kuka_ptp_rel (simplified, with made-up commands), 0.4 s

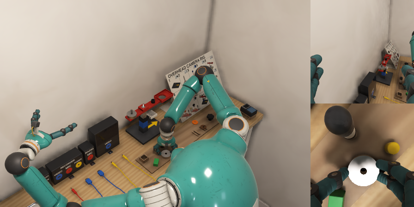R joints 109 53 -110 131 -102 66 55, 342 -149 29, 11 -13 -99, -70 -71 1, 43, tips 0 -30 145, 12 30 147, -12 29 146. L joints 56 49 39 93 103 -97 62, 465 343 472, 50 -87 -7, -87 -49 -12, 126, tips 0 75 145, 12 -74 147, -12 -74 147. Torso joints 475. Base. Camera -445 738 1297, 55 -56 -62, -70 -71 2

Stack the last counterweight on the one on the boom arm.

R: PTP_REL {A1 4.46, A2 3.47, A3 3.18, A4 1.33, A5 7.07, A6 2.48, A7 -3.74}
R: GRIP(27.1)
R: SET_thumb({thumb_x 0.0, thumb_y 1.2, thumb_z -1.0})
R: SET_index({index_x 0.0, index_y -4.1, index_z -1.2})
R: SET_middle({middle_x 0.0, middle_y -4.4, middle_z -1.4})
